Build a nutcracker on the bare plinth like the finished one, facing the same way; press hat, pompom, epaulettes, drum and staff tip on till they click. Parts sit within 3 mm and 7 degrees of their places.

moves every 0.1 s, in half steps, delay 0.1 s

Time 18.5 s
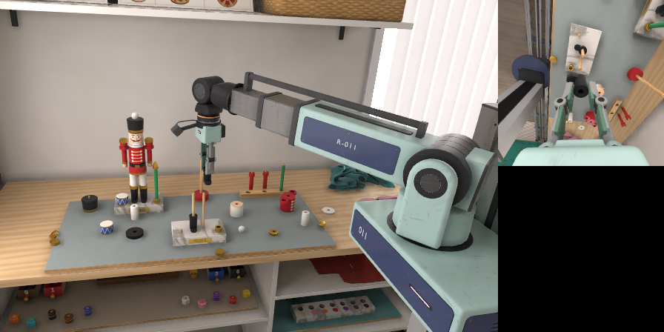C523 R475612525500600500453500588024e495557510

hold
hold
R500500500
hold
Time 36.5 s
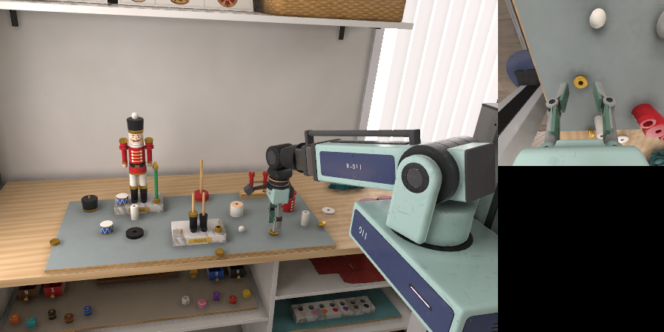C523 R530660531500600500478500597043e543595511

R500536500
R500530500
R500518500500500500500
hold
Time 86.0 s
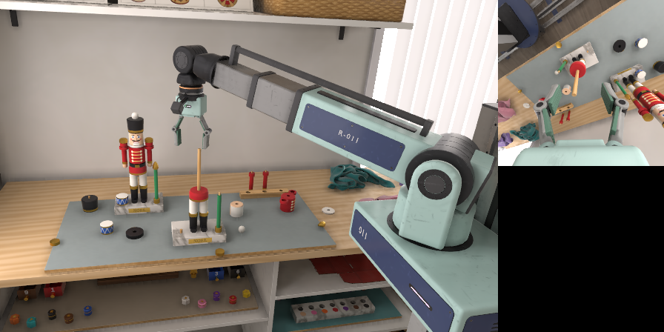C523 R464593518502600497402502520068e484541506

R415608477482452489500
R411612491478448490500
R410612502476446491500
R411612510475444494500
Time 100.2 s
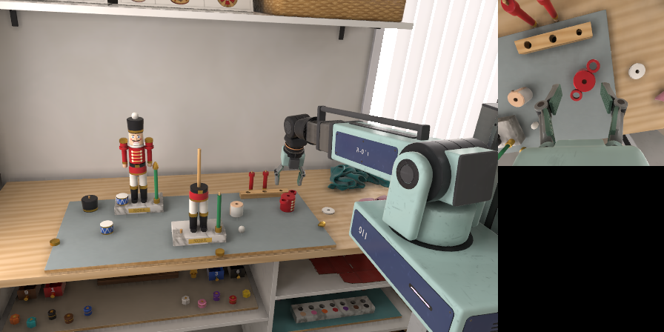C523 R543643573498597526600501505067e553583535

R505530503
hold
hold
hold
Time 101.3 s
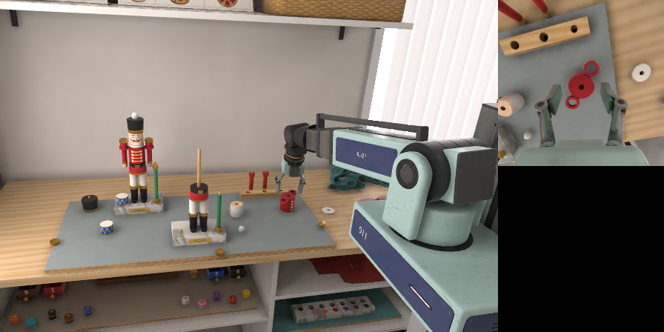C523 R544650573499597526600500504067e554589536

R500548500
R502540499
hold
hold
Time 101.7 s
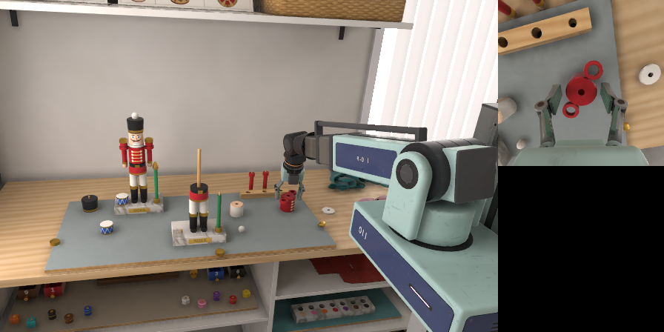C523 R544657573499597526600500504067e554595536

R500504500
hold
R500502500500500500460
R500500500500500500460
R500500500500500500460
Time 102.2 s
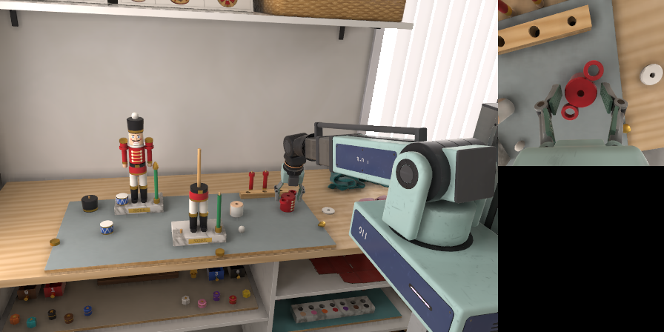C523 R544658573499597526600500504067e554596536

hold
R500500500500500500460
R500500500500500500490
R500500500500500500490
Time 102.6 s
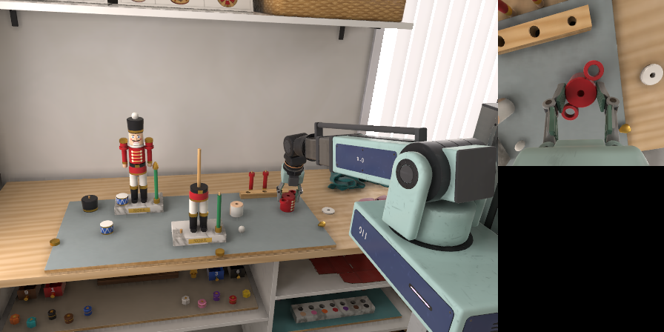C523 R544658573499597526600500504050e554596536

R500500500500500500490
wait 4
R500490500
R497476499
R492452494500504500500
R481430487500506500500
R462408474500512500500
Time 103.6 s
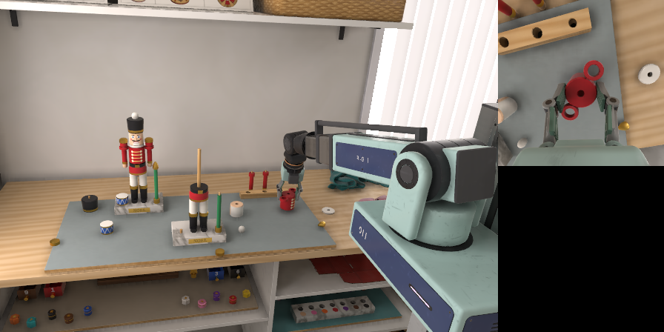C523 R544655573499597526600500504050e553594536

R443392460500518500500
R424384447500524500500
R411380439500528500500
R405380434500532500500
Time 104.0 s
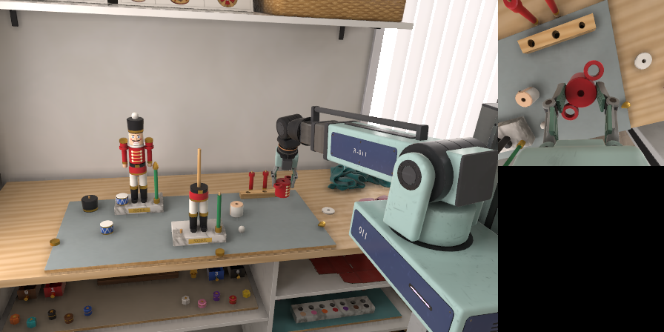C523 R536639568501597526600500495050e547581531

R402382433500534500500
R402382433501536502500
R402382433500538500500
R402384431498538501500
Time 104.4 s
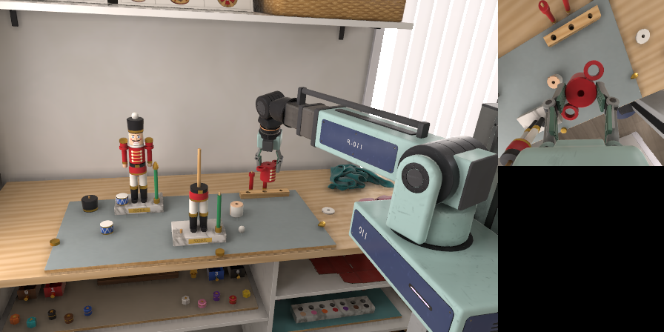C523 R521620558506597525598500478050e532566523

R402384431498538501500
R402386431498538501500
R399388430500538500500
R397392429500538500500
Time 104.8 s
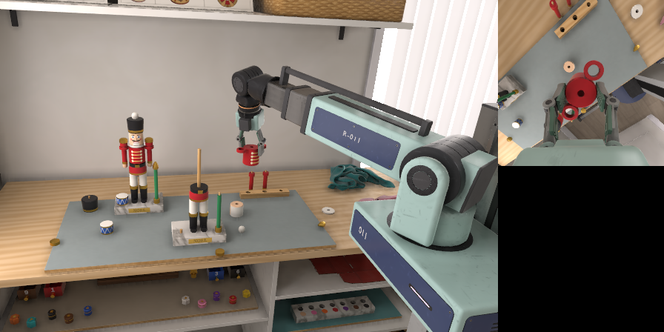C523 R506602547511597523591500458050e517550515

R392396426500538500500
R389402423500536500500
R384412420498532501500
R383430418498528501500
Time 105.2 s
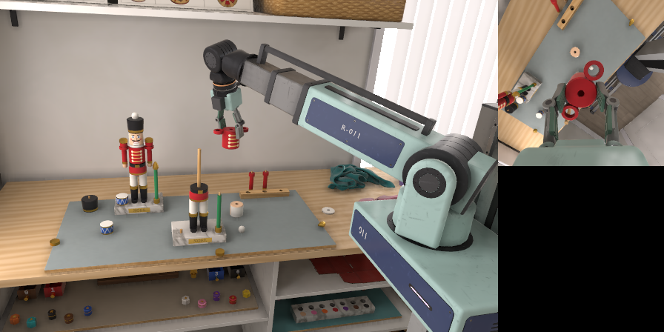C523 R490585535515597521580500441050e500536508

R386450421498524501500
R402474431500518500500
R418492443500514500500
R443508462
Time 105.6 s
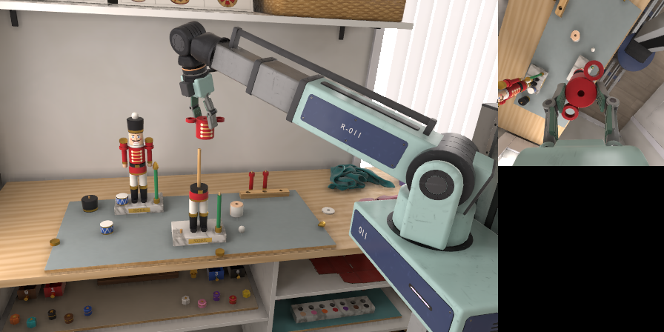C523 R472576523518597518571500430050e482528500

R465516478
R484514489
hold
hold
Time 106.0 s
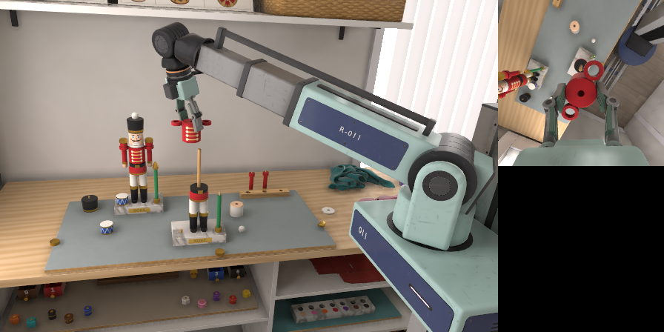C523 R465578518519597518569500427050e475529496

hold
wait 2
R500500500500502500500
hold
hold
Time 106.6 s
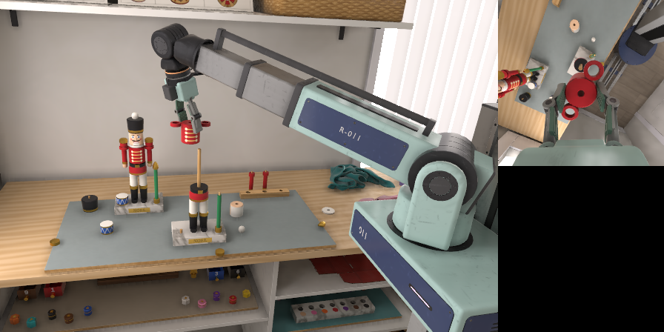C523 R464578518519597518569500427050e475530496

hold
R506504506
R515508514
R527518525
R534528533501500502500
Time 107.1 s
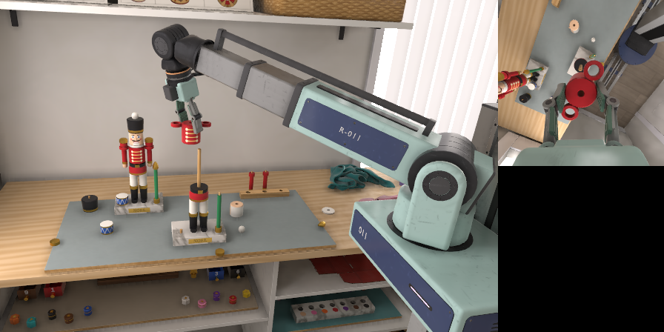C523 R465579518519597518568500427050e476530497

R530534528
R519534521
R509528510
R504526505
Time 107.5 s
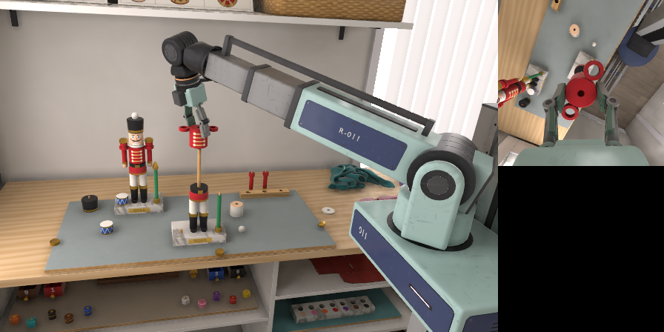C523 R470583523518597518568501427050e480534500

R503536501
R500550500
R500568500
R500582500
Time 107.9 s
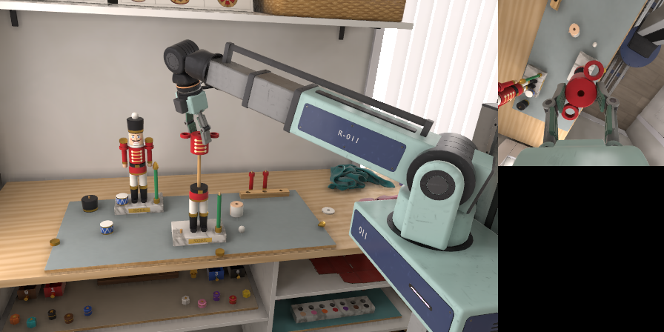C523 R470589523518597518568501427050e481539500

R500594500
R499596498
R499592498
R499580498
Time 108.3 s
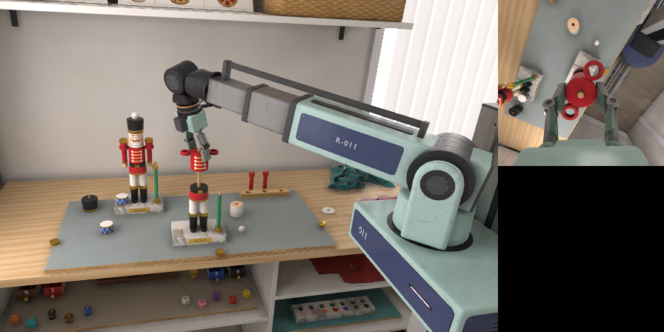C523 R470603523518597518568501427050e481550500

R500562500
R500542500
R502524499
hold
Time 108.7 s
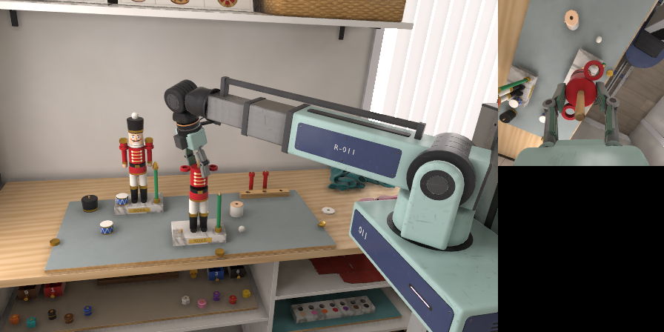C523 R470614523518597518568501427050e481560500

hold
hold
R500502500500500500510
hold
hold
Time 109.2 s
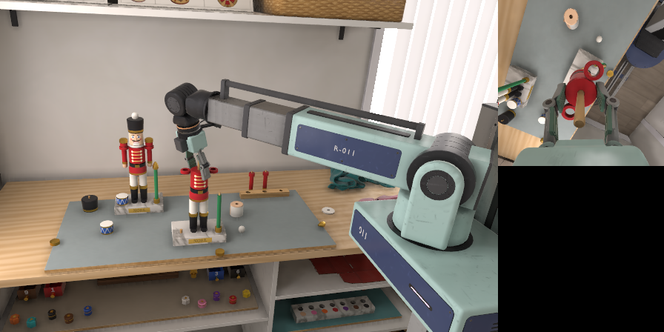C523 R470615523518597518568501427050e481561500

hold
hold
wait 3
R500488500
R500472500
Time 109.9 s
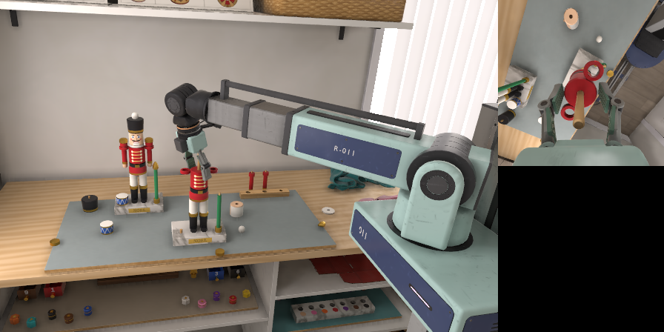C523 R470615523518597518568501427060e481561500

R500444500
R500418500
R500396500
R501386502
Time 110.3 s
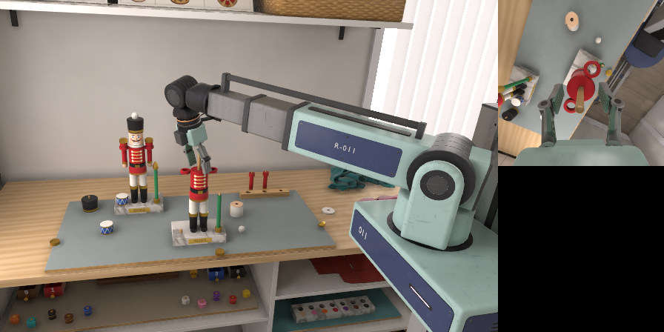C523 R470608523518597518568501427060e481555500

R505396509
R513418519500500500478
R526454540498500501500
R539488563
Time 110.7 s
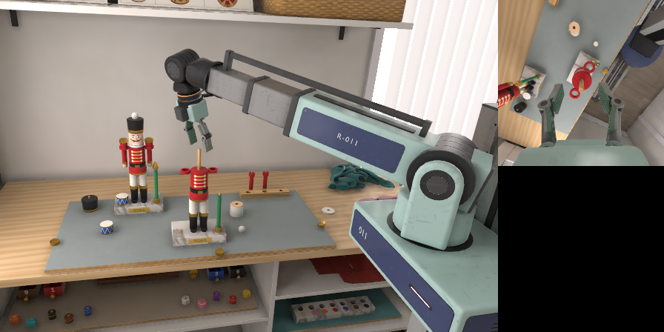C523 R471592524518597518568501427059e482541501

R556524589495500504500
R570550610496500506500
R579566626494500506500
R586574634492500509500
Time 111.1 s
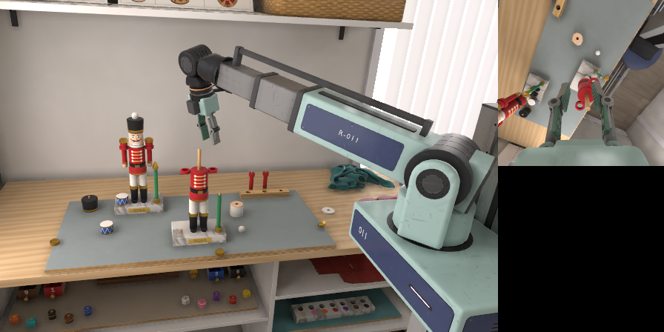C523 R478593536516597516568501427038e489542512

R587578638492500509500
R588580640490500509500
R588580640490500509500
R588578640490500509500
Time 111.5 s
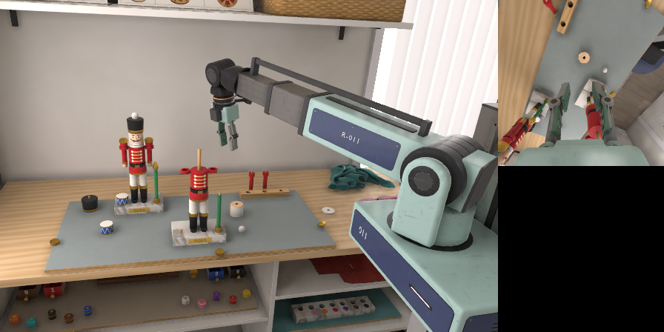C523 R491605557512599511568500427038e502551533

R590578639492500509500
R590578639493500511500
R590580639493500511500
R590580639492500509500
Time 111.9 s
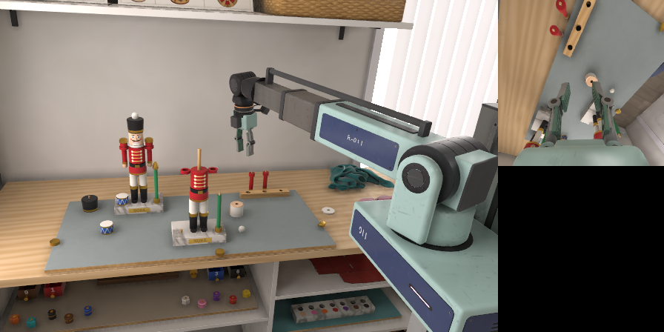C523 R505617579506600506568500427038e515561555

R586578634494500508500
R578576624494500506500
R565570603
R551566580497500503500
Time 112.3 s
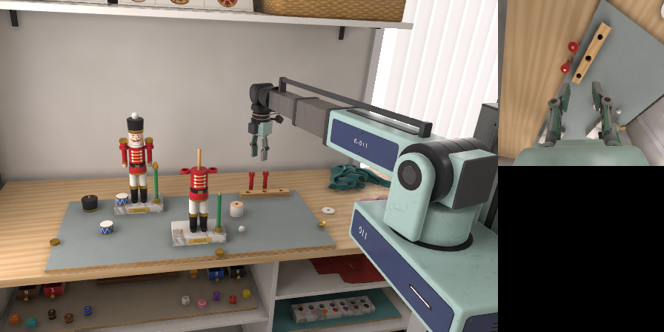C523 R518629601501600502568500427038e528572577

R534554552
R520542529
R508526512
hold
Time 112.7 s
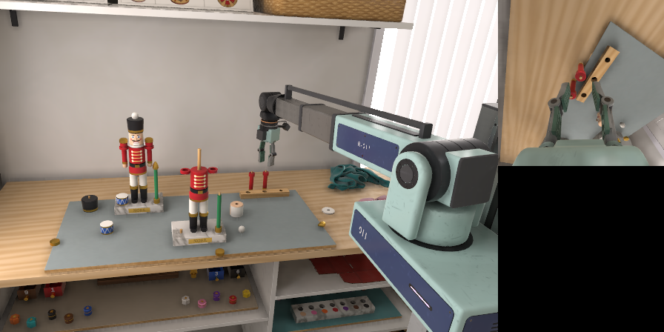C523 R525639611500600500568500427038e534580588

hold
hold
hold
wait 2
R502510499
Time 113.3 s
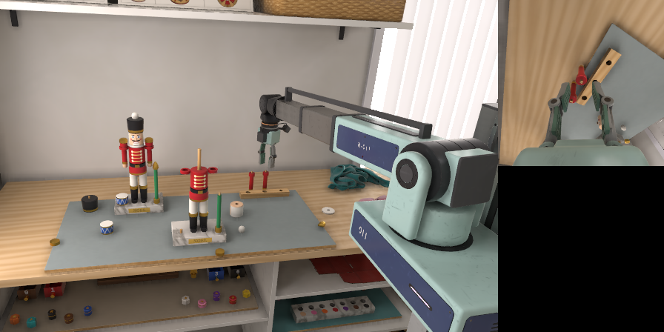C523 R525640612500600500568500427038e534581588

R502520499
R502536499500502500500
R500548500
R500546500
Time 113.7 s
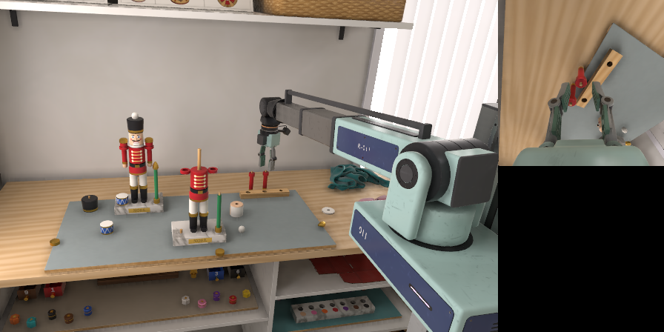C523 R525644611500600500568500427038e534583588

R500536500
R500522500
hold
hold
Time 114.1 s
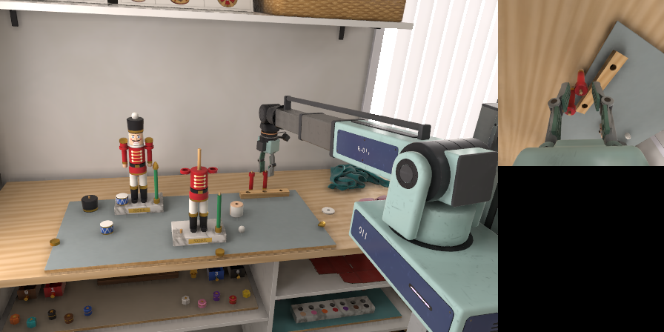C523 R525649611500600500568500426038e534589588

hold
R500500500500500500462
hold
hold
hold
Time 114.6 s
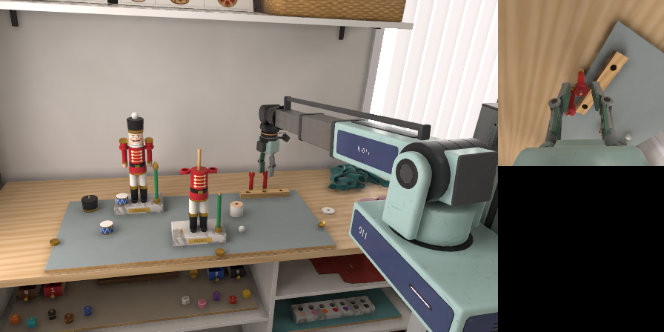C523 R525650611500600500568500426031e534589588

hold
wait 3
R500490500
R499478498
R494454489
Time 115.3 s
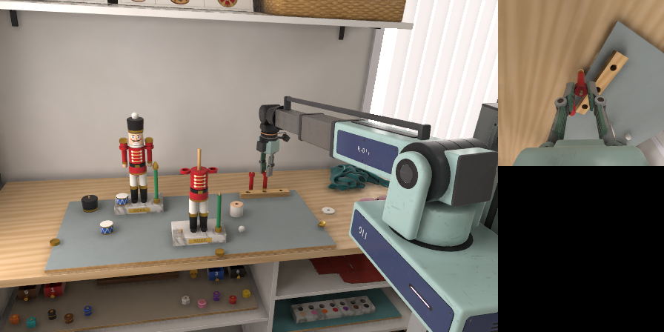C523 R525649611500600500568500426022e534589588

R488432475
R473416448
R457404421
R443402397
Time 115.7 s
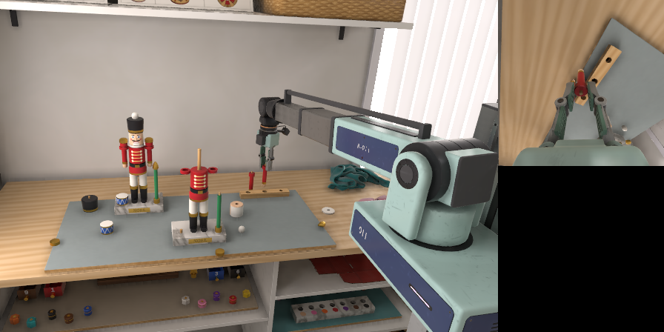C523 R524640608500600500568500426022e533581585

R436402382
R431404373
R432406369498500501500
R430406369
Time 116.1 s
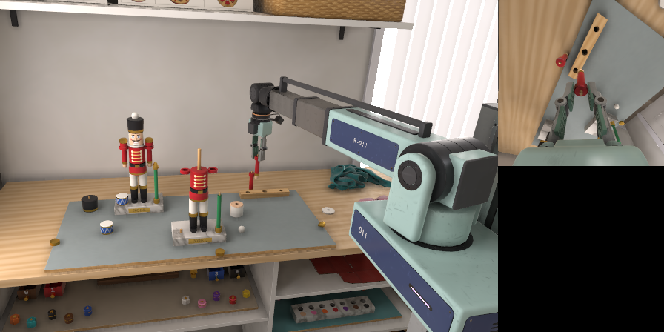C523 R514625591500600501568500426022e526568569

R432406369
R430406369
R430404369
R430406369
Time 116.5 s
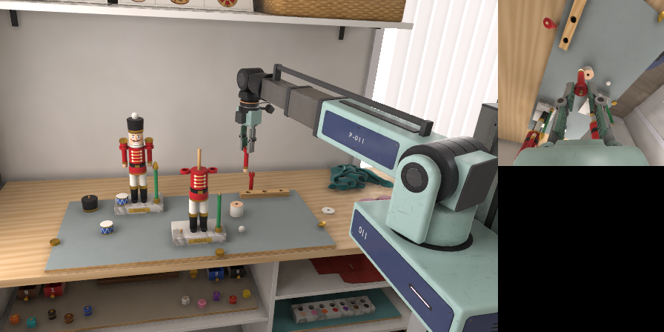C523 R504610571500600500568500426022e517555550

R430406369
R431406371
R433408372
R438416381
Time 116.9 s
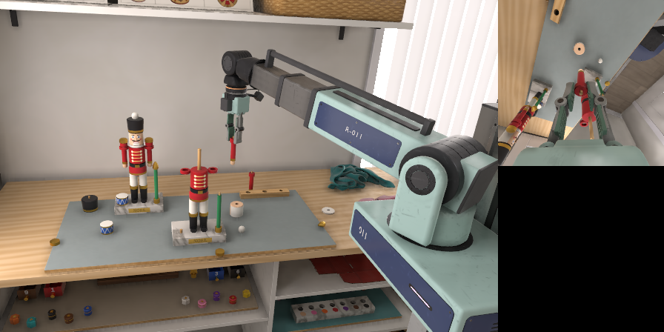C523 R493595550500600500568500426022e509543531

R444428392
R452448411
R462468428
R473490450
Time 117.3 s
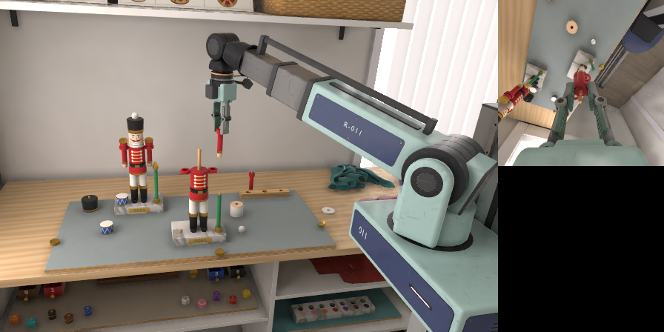C523 R483583533500600500568500426022e501533516

R484504470
R491508484
hold
hold
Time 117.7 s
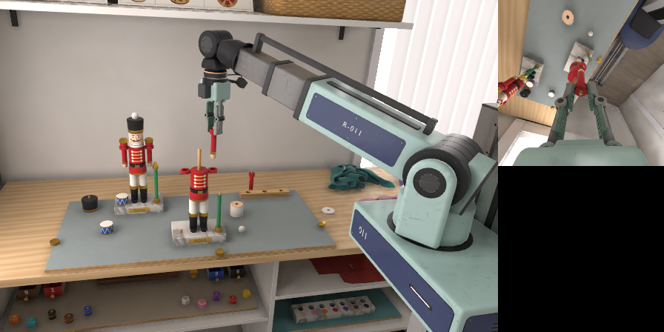C523 R480582526500600500568500426022e499532511

hold
hold
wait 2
R502510499
R502520499
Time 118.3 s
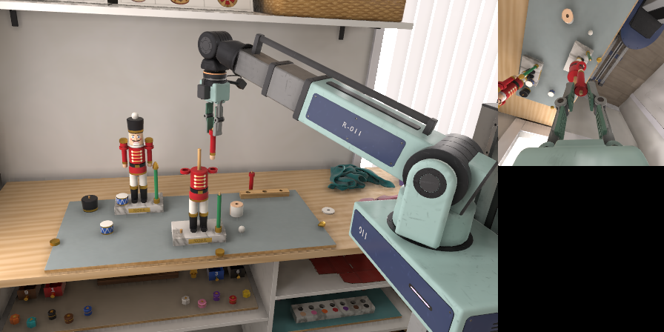C523 R480583526500600500568500426022e498532511

R502534499
R502542499
R502540499
R502532499
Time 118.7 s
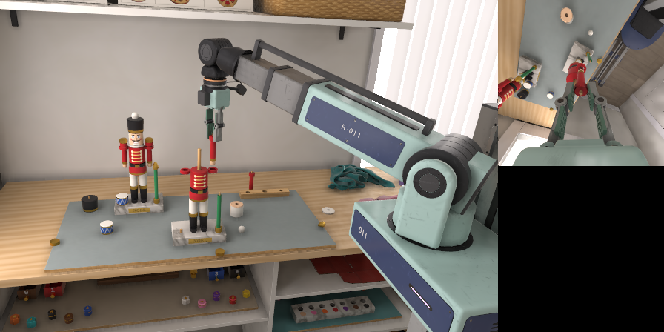C523 R480588526500600500568500426022e499536510

R500530500
R500536500
R500554500
R500570500
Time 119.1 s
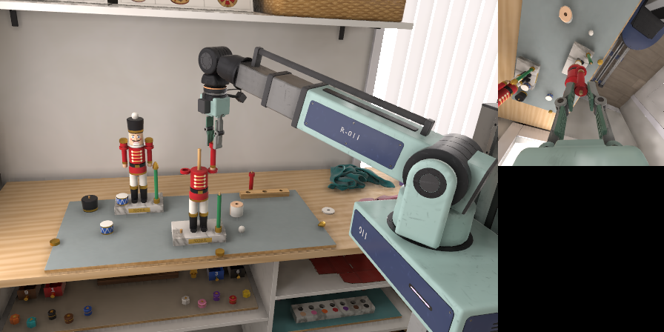C523 R480593526500600500568500426022e499540510

R500580500
R500576500
R500560500
R500542500
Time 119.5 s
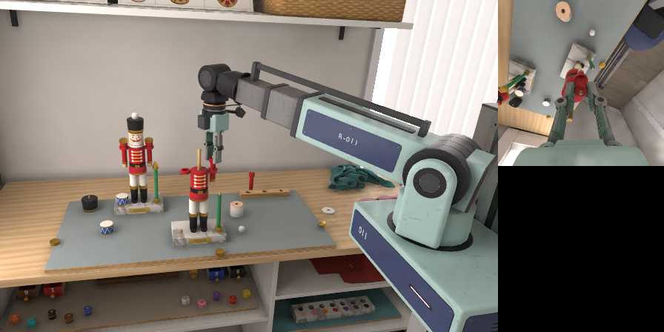C523 R480605526500600500568500426022e499550510

hold
hold
R500504500
hold
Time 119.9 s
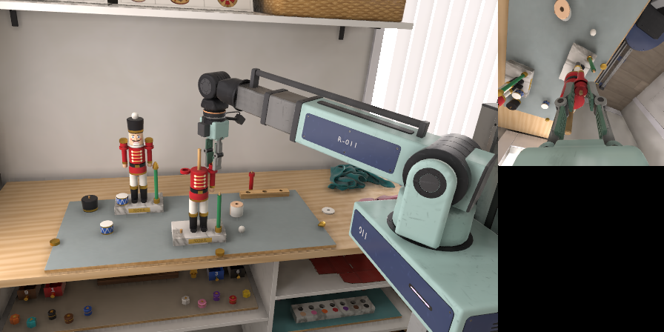C523 R480609526500600500568500426022e499554510

hold
hold
R500500500500500500510
hold
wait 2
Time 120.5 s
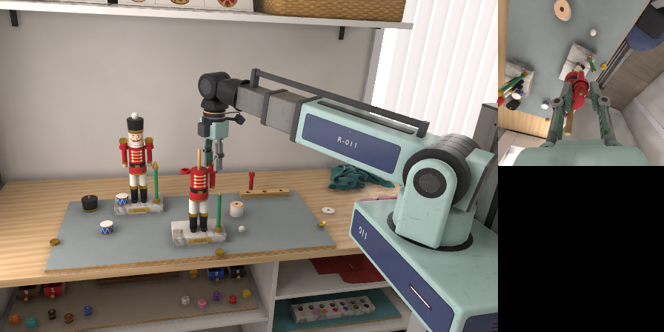C523 R480609526500600500568500426033e499554510

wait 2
R500488500
R500476500
R501454504
R503442510500500500506
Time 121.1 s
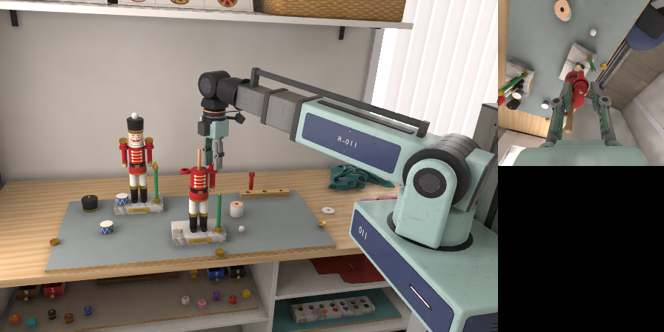C523 R480608526500600500568500426032e499553510

R511448526
R520466548
R532498578
R540528605
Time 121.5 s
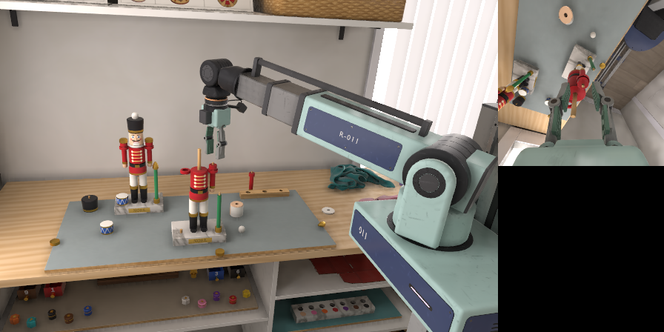C523 R481600529500600500568500426038e500547513

R550552627
R555566644
R560572653
R562574657502498499500
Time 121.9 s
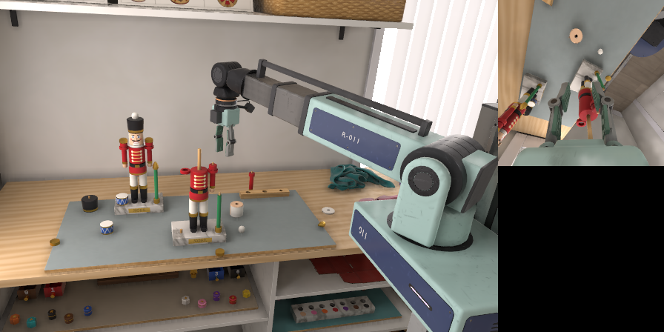C523 R488606547500600499568500426038e505552529

R562576659
R562576659
R562576659
R562576657
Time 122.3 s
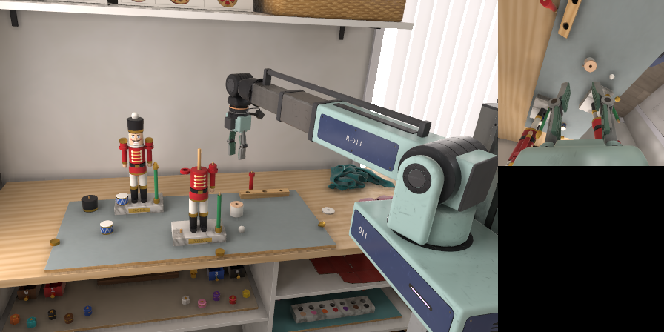C523 R498617572500600500568500427038e512561551

R559574649
R555574638
R546570615
R535564589
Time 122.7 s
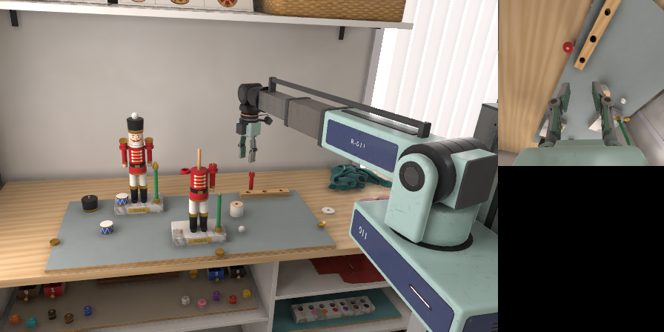C523 R507629595500600500568500427038e519572573

R524554560
R513542534
R507526516
hold
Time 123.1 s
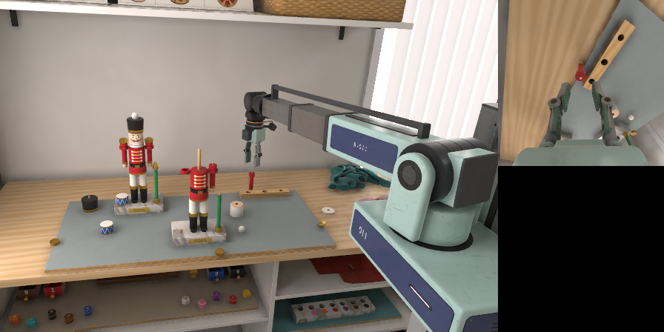C523 R511639607500600500568500427038e522580585

R501504502
hold
hold
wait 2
R499508498
